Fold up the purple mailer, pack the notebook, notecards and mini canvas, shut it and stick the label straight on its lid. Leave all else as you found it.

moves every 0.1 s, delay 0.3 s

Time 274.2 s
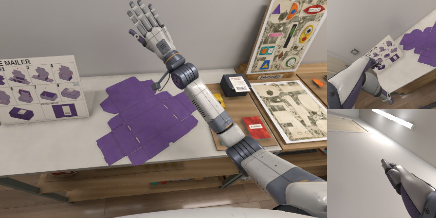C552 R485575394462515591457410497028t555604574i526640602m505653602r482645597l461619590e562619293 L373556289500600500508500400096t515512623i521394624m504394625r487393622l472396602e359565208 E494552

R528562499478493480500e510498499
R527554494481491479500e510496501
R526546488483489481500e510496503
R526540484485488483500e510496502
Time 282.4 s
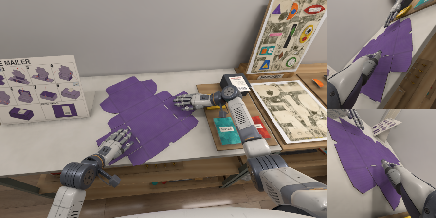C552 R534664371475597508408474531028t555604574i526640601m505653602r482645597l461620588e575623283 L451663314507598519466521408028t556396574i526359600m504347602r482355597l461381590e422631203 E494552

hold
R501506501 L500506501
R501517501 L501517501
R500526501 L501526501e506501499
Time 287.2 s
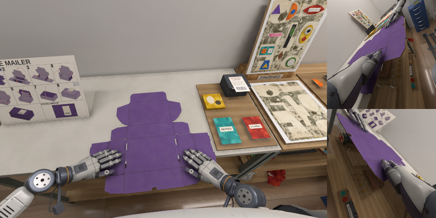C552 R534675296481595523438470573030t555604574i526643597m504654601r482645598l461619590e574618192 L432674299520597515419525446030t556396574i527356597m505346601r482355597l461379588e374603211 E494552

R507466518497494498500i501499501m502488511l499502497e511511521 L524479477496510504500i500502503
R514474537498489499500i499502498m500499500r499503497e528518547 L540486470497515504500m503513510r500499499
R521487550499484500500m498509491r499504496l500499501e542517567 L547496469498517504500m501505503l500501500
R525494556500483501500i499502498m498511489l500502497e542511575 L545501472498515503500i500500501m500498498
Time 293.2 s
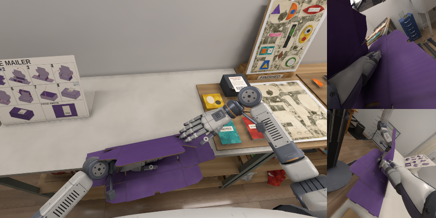C551 R539642323483598495406482470031t555604574i527647593m504653602r483645598l461621588e600619266 L476675306528595514413531463030t556396574i527356597m504346601r482356598l460377585e396626226 E494552

R487491568499514505500i500499502 Li500509509m500515514
R487507569499514506500i500499502 Li499510509r499504505
R487521566500513506500i499496505
R489525552500511504500i499498503 Lm499515515
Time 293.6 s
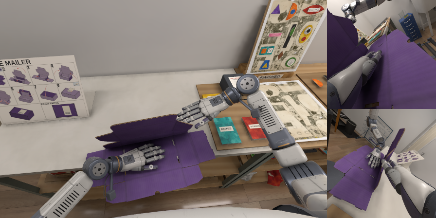C551 R536636340478597496404478483032t555604574i529647592m504653602r483645598l461621588e595617275 L476675306528595514413532463030t556396574i527357597m504346601r482356598l460377585e397626226 E494552

R493519531500507502500i498498502 Lr499503504
R497510514501503501500i499499501 Li499509509
Lm499515514r500504504
Lm500516514r500503503
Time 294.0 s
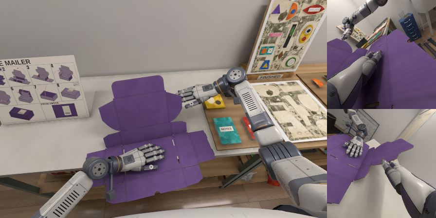C552 R531643363471596498404471499030t555604574i528645596m504653602r483645598l461621588e584615289 L476675306528595514413532463029t556396574i527358597m504346601r482355598l460377585e397626225 E494552

Rl500499501 Li500509510
Rl500502497
Li499508509
Li499508508
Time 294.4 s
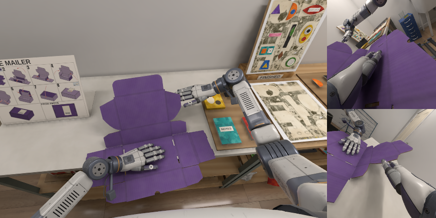C551 R531644365470595500405470500030t555604574i527644597m504653602r483645598l461621588e582615291 L476675306528595514413532463029t556396574i527357597m504346601r482355598l460377585e396626226 E494552

R499501502 Li499507507m499516515r500503502
R499502503
hold
Rl499502497 Lr500504504
R499500501
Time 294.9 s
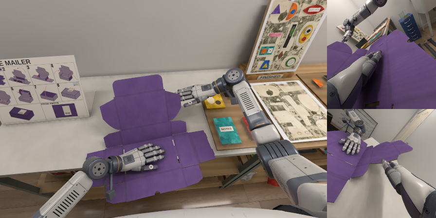C551 R531644365470595500405470500030t555604574i527643597m504653602r483645598l461621588e582615291 L476675306529595514413532463030t556396574i527357598m505346601r482355598l460377585e396626226 E494552

R501503500500499499500
R508521496500493496500 Lm499517516r500504505
R515540491501487492500
R517544486501488491500
R516536482501492492500 Lr500503504
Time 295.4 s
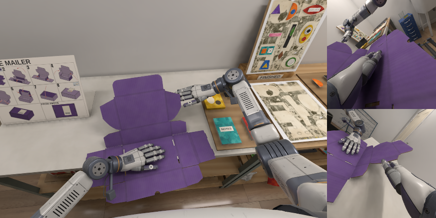C551 R531645366470596500404470499030t555604574i527643597m504653602r483645598l461620588e582615291 L476675306529595514413532463030t556396574i527357597m504346601r482356597l460377585e396626226 E494552

R512523475500500495500 Lm499518516
R508510469500506498500
R506503463i503497503 Lr500503503
R504500461i507496505 Lm499518516r500502502
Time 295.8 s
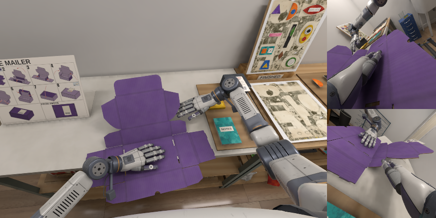C552 R538661359481598497403481484030t555604574i527643597m504653602r483645598l461620588e583615290 L476675306529595514413532463030t556396574i527357597m504346601r482355598l460377585e396626226 E494552

R502501461500497498500i510493510 Li499507507
R499499464i508495507 Lr500502503
R497496466500501499500i507496505
R492498466500507499500i507495505 Li499507507r500502502
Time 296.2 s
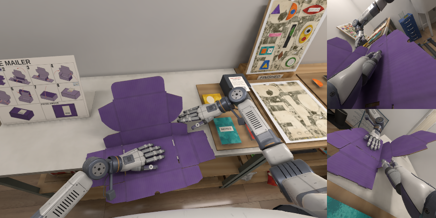C551 R541661346481598498402481491032t555604574i520648590m504653602r483645598l461620588e591620275 L476675306529595514413532463030t556396574i527357597m504346602r482355598l460377585e396626226 E494552

R486499469500513499500i506497504 Lm499518517
R478499473500517500500i501501500
R472500479499520500500i497503497 Li499506506
R468501485499521500500i496503496m502501499 Lm499517516
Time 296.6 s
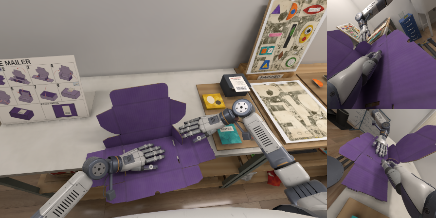C552 R540660331483598499402483495028t555604574i529641599m503653602r483645598l461621588e597622261 L476675306529595514413532463030t556396574i527357597m504346601r482355598l460377585e396626226 E494552

R466502490500520500500e478514472 Lm499518516r500501500
R466503493500518500500e473515477 Lr500501500
R474504499500511500500 Li499505506r500501500
R483505504500505500500 Li499505505m499518515r500501499
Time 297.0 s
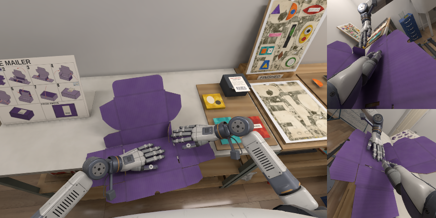C551 R531660323483599503403483518028t555604574i529641600m504653602r483645598l460621588e595626246 L476675306529595514413532463029t556396574i527357598m504346602r482356599l460377585e396626226 E494552

R492504505 Lm499517515r499500498
R500501503500499500500 Lr499499496
R519497502500492500500 Lr499498495
R537493502500486500500 Lm499518516r500498495
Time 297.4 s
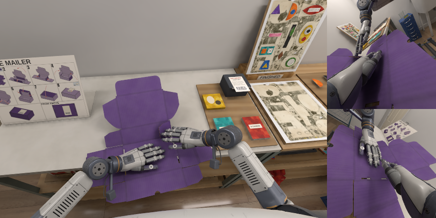C551 R518661321484599506409483539028t555604574i527641600m505654602r483645598l460621588e586630241 L476675306529595514413532463030t556396574i527357597m504346602r482356599l460377585e397626226 E494552

R550489501500485501500m500499501e537479507 Lr500499497
R553487496500489501500m499499501l500499500e534479497 L496510498r501500501
R554487490500493502500e532478485 L498502499r500500502
R552489483500495504500l500502497e528478476 L500492500m499519517e505503503
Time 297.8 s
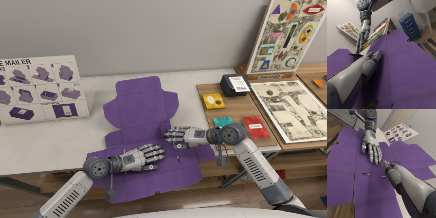C551 R523661321484598505407483532029t555604574i527641600m505654601r483645598l460621588e593627243 L476675306528595514413531463030t556396574i527356596m504345601r482354595l460377585e397626226 E494552

R545500473501497506500e519481462 L501484502i500505506m500518516r500502503
R538513461501498508500e509485452 L502480502i500501502m500515512
R532521454501499510500e499489448 L501484501i501496496m500511508
R529524452501499510500l499503496 L499490503499503502500i501495495m500499500
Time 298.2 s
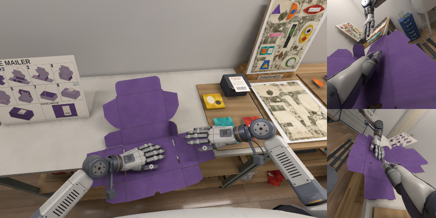C552 R547655316479598504404479518028t555604574i527641600m504653602r483645598l461618591e606618237 L477673306527596512412529463026t556396574i526360600m504350606r482353595l460377585e397626226 E494552

R525528455501499510500 L490495519499518503500i500496495m500486488
R519532462501499509500 L481499534498531504500m500483486e491490567
R509537474501500507500 L484509530499525502500m500488488e499493551
R501541481500501506500 L494520512i500501500m500495494
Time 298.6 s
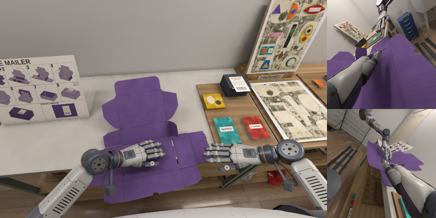C552 R561661299466594506407465515028t555604574i527641600m504653602r483645598l461620589e607613217 L477666307524597510411526463020t556396574i527358599m504364617r482355597l460377585e397626228 E494552

R496544485500501506500 L497522499i500501500
R490541487501502505500 L495516498i501497496
R470525487501503502500 L494515499i501497495
R451508485500503500500 L494517499i502498497m501500501
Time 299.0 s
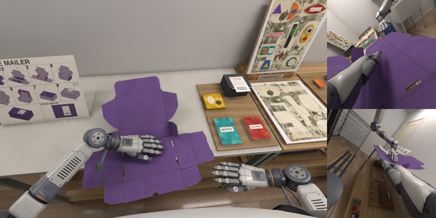C552 R565676285455589507412454514028t555604574i527641600m504653602r483645598l461621588e600614207 L472670315523597501403523492028t556396574i526360601m504348603r482355597l460377585e396624245 E494552

R441498483499503500500 L494515499m501501502
R440495483500504500500 Li501503503r500502502
R440495483500504500500 Li501504504m500505507r500502503
R441496483500504500500 Li502505504m500506508
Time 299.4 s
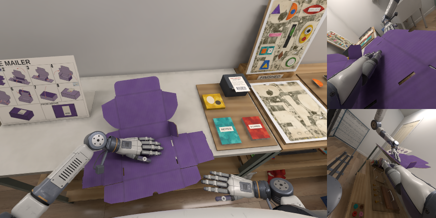C552 R553687280451587510415450517028t555604574i527641600m504653602r483645598l461621588e591619205 L471675316525597503404525492033t556396574i526354594m505343597r483353594l460377585e396625245 E494552

R444496484500504500500 Lm500508509r499503504
R451496486500503500500r499500499e488495486 Lm500509511r499505507l500499500
R471497492e501496495 Li501506506m500510512r499506507
R490499497e504498499 Lm500508510r499507508l500501501
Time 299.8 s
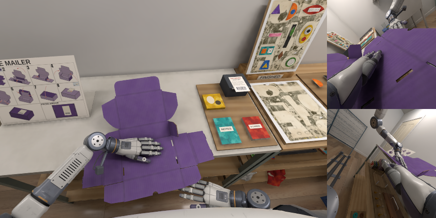C552 R529685273452587512416450522028t555604574i527641600m504653602r483645598l461621588e579619195 L470675316526596503404527492034t556396574i526353592m505341595r483351592l460377585e397625245 E494552

R499500501r500501499e501500500 Li501506507m500510512l500501500
Rr500502498l500499501e501500500 Li501506507m500511513r500508509
Rl500502497 Li501506508l500499500
Rr500501499 Lm500513514r500508509
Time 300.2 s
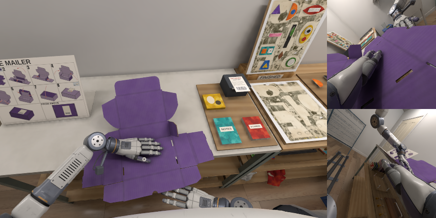C552 R515684270453587513416451524028t555604574i527641600m504653602r482644598l461621588e576617191 L470675316527596503404527492033t556396574i527354592m505342596r482352593l460377585e397625245 E494552

R499498501 Li500506508m499514514r500509510
R496487498499501497500 L496509498498500506500i500507508m499514515
R493475495498502494500 L496510498i500506506m499514514r499509510
R494467497498501491500 Li500506507m500514514
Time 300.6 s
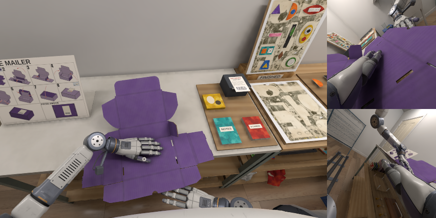C552 R515684270452587513417450524028t555604574i527641600m504653602r482645597l461620589e576617192 L471675316527596503404527492032t556396574i527355594m505343598r482353595l460376584e397625245 E494552

R496465502497500489500l499502497e503492492 Li500506507m500515515r500509509
R498466509497500488500r500503497e498500499 Li501506507r500508508
R498469515496500487500l499503495e493509507
R497473522497500487500r500502498l498505493e489519518 Lm500515515r501508508
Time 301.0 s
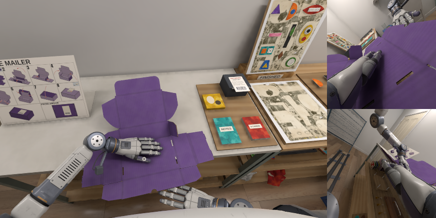C551 R514676268459591512413458526028t555604574i527641600m504653602r483643599l461621588e578613188 L471674316528596504404528492031t556396574i526356596m504345600r482355597l460377585e397625245 E494552

R496478528497500488500r500499500l498507491e486526527 Lm501515515
R495487530498500492500r500499501l497507490e489526532
R494496530r500499501l496507490e499521533 Lm501516515
R494504526l495506490
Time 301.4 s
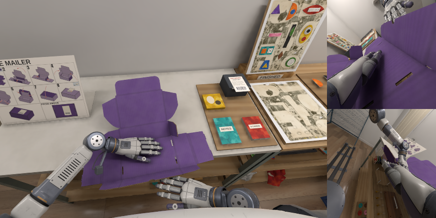C551 R514664273477597506407476528028t555604574i527641600m504653602r482646596l463617592e575617190 L471674316528596504404528492030t556396574i526357597m504346601r482355598l460377585e396625245 E494552

R496507521l495504491
R497505513l494503492 Lr501507507
R501503505
R518503492l495501496 Lm501516515
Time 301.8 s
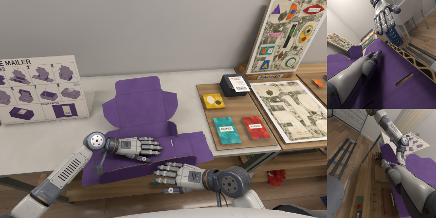C551 R512661283484599505406483528028t555604574i527641600m504653602r483645597l463622587e573625203 L471674316528596504404528492030t556396574i527357597m504346601r482356598l460377585e396625245 E494552

R536504482l496500499
R546504479l497499502e532471474 Li501505505r501506507
R548504483l498499503e531471478 Lm501517515
R549504492499499500500l499499503e530474488 Li501504505r501506506
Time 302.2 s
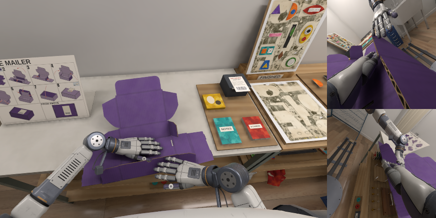C551 R513662286483598505406483528028t555604574i527641600m504653602r483645597l460625579e576625203 L471674316528596504404529492030t556396574i527357597m504346601r482356598l460377585e397625245 E494552

R549504500499498500500e529479497 Lr501505506
R544503504500498500500l501499502e524484502
R535502504500498499500l501499502e518490503 Li501504504r501505505
R519501502l502499502 Li501504504r501506506
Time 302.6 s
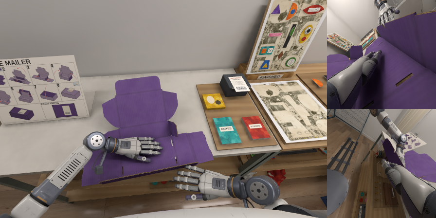C551 R531663278483598505406482528028t555604574i527641600m504653602r483645597l457625581e589613195 L471674316528596504405529492030t556396574i527357597m504346601r482356598l460377585e397625245 E494552

R507501502l502499502 Lm500517516
Li501504504m500517516r501505505
Lr500505504
R498500503 Lr500505504
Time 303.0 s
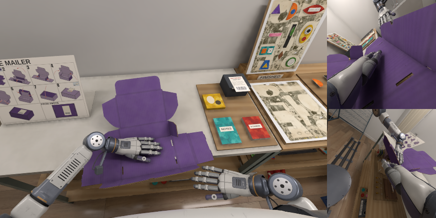C551 R548664278483598505405482525028t555604574i527641600m504653602r483645597l458624583e596608195 L471674316528596504405529492030t556396574i527357597m505346601r483356599l460377585e396625245 E494552

R494499514 Lr500504503
R489498527500501500500 Li500503503r500504502
R487498534499499500500 Lm500517515r500502501
R486498535499496500500r499500500 Lr500502500
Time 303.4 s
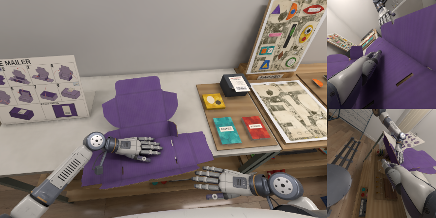C551 R549664278483599505405483525028t555604574i527641600m504653602r483645597l460623585e597608196 L471674316528596504405529492029t556396574i527357598m505347602r483356599l460377585e396625245 E494552

R485497535500491500500 Lr501502500
R483497534500486500500e501519554 Lm501519517r501504502
R481496532496480499500e500517566
R478496530493475497500m498502497e497514577 Lr500502501
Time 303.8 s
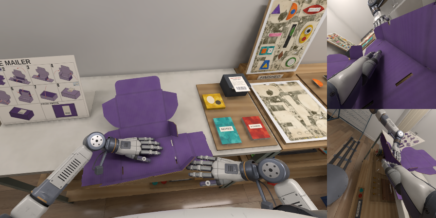C551 R544663290483599504404483523028t555604574i527641600m504653602r484644598l460623585e598616209 L471674316528596504404528492030t556396574i527356596m504346601r482355597l460377585e396625245 E494552

R474496525491472495500m499503497e489511580 Lr500502503
R473497518491473494500m499503497e481508572 Li501504505m501520518
R481497510494482495500m500501499
R495499503499495499500i500503496m500499501 Lm500521518r500503504
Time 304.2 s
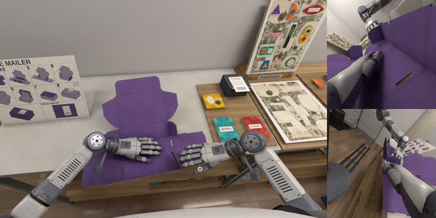C551 R536662303485599495401485497028t555604574i527642600m504652604r482645598l460623585e598623236 L470675316528596504404528492030t556396574i527356596m504345600r483357596l460377585e396625245 E494552

R519501497504512504500
R538502493508524507500m501499501 Lm500521519r500503504
R547504489509527508500i500501499e524486426 Lm500521519r500504505
R546505483508526509500e509486423 Lm500522519r500503504
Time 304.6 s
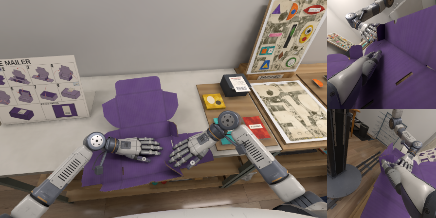C552 R530661307494598484404489473029t555604574i527641600m504654601r482645598l460623585e594625255 L471674316528596503404529492031t556396574i527356596m505345600r483356596l460377585e397625244 E494552

R540507471506528509500e490487412 Lr500503504
R533509459504531508500i500501498e473483405 Lr500504505
R523516457503534508500e456483409 Lr500503505
R513521464503533507500e445484426 Lr499502504
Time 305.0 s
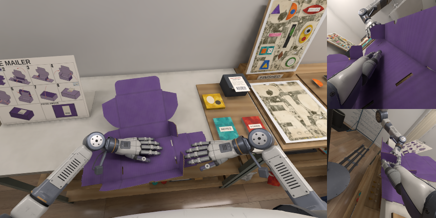C551 R546662303479598499402479505029t555604574i527642599m504653602r482645598l460623585e601620228 L470674316528596504405529492030t556396574i527357597m504346601r483356598l460377585e396625245 E494552

R504521475502527506500i500501499e450489450 Lr500502502
R500517485502519504500i500501499e468490470 Lr500506506
R499510494501509501500e487494487 Li501503503m501522519r500502502
R499504499500503500500i500502497e497497496 Lr500501501
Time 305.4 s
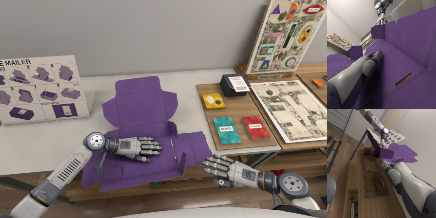C551 R556667287471594517418466546028t555604574i526641601m505653602r482645598l460623585e585614193 L471674317528596504405529492030t556396574i527357597m504346601r482355598l460377585e396625245 E494552

R499501501i500501498
Ri500502497
Ri500501499 Lr499501500
Ri500501499 Lr499501500
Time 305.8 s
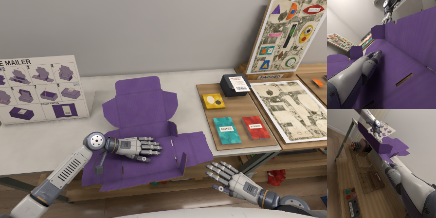C551 R557672283472593524429463559028t555604574i526642600m505653602r482645598l460623585e576611184 L471674316528596504405529492029t556396574i527357598m504347602r483356599l460377585e396625245 E494552

Ri500501499 Lr499501499
R499499502i501502497 Lr499501499
Lr499501499
Li500502502r499501498
